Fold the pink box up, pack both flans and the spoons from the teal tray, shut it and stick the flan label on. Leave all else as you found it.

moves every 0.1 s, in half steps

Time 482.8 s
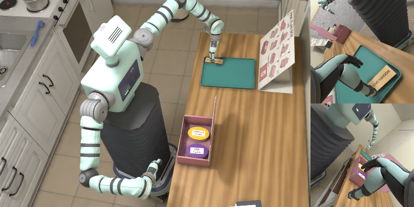C555 R452855398509597524535474590069t512498604i518580606m503580605e378840388 L538883599513598512527485595072t513503605i517418605m504418605e489786616

hold
L497496499502500499500
hold
hold
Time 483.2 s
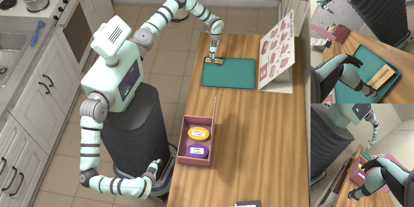C555 R452855398509597524535474590069t512498604i518580606m503580605e378840388 L538883599513598513527484595073t513504605i517418605m504418605e489786616

L498498501
hold
L497514504
L495540507
L495554509
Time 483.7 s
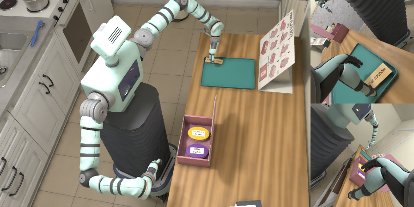C555 R452855398509597524535474590069t512498604i518580606m503580605e378840388 L538887600513598513527484595073t513504605i517418605m504418605e491788615

L498550505
L498538501
L497530499
L498518501t500495500i500507500m500505500
